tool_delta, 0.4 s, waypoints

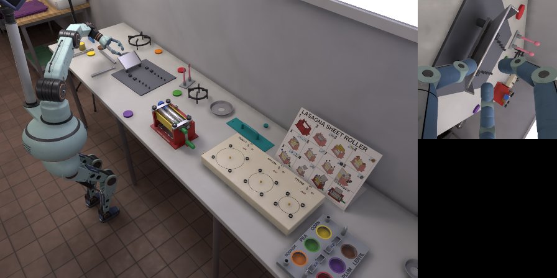R -617 1130 2059, 81 54 -24, 42 -81 -40, 31, tips 0 -24 146, 21 12 146, -20 11 146. Base. Camera 1250, 0 69 72, 100 0 0

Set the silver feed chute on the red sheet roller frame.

R504491531501498501501t500500500i500500500m500500500 B500500500
